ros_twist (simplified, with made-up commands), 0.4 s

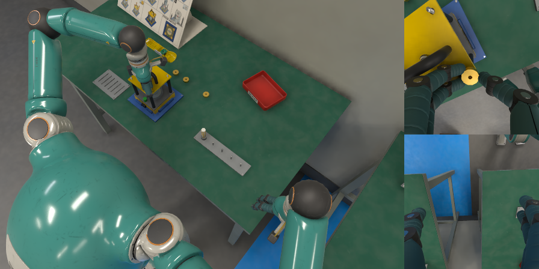R 322 -427 203, 1 1 -100, 0 100 1, 126, tips 0 -75 146, 12 74 147, -12 74 147. L 417 163 152, 0 0 -100, -54 -84 0, 16, tips 0 17 145, 12 -16 146, -12 -16 146. Base. Camera 97 -376 968, 33 31 -89, 65 -76 -2

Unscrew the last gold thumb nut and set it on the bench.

right_twist: {linear: {x: 0.000, y: 0.000, z: 0.000}, angular: {x: 0.00, y: 0.00, z: 0.00}}
right_gripper: {position: 0.126}
right_thumb: {thumb_x: 0.000, thumb_y: 0.000, thumb_z: 0.000}
right_index: {index_x: 0.000, index_y: 0.000, index_z: 0.000}
right_middle: {middle_x: 0.000, middle_y: 0.000, middle_z: 0.000}
left_twist: {linear: {x: 0.003, y: -0.001, z: 0.002}, angular: {x: 0.00, y: 0.00, z: 1.83}}
left_gripper: {position: 0.000}
left_thumb: {thumb_x: 0.000, thumb_y: -0.019, thumb_z: -0.010}
left_index: {index_x: 0.000, index_y: 0.020, index_z: -0.011}
left_middle: {middle_x: 0.000, middle_y: 0.015, middle_z: -0.007}
cmd_vel: {linear: {x: 0.000, y: 0.000}, angular: {z: 0.000}}
